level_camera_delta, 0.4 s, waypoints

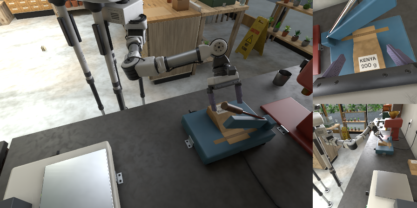R 276 477 440, 21 77 -60, -95 1 -32, 110. Camera 1531, -1 73 68, 100 2 0

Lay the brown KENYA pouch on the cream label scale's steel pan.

R500563501500501500500
